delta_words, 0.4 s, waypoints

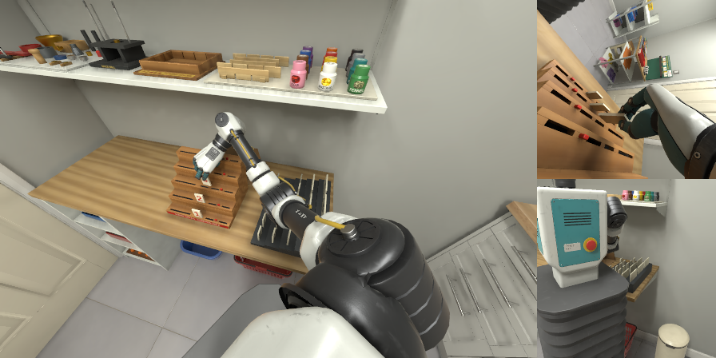R -252 492 493, -53 83 15, -36 -7 -93, 1, tips 15 37 124, 25 53 126, 6 55 125, -10 43 56, -22 42 51. Base. Head -45 46. Camera 686, 0 72 69, 100 0 0

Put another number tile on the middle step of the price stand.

R left 20 down 14 away 11 ccw 4 close 1t503512496i498493497m499496498r500500500l500500500 B500500500 E501500
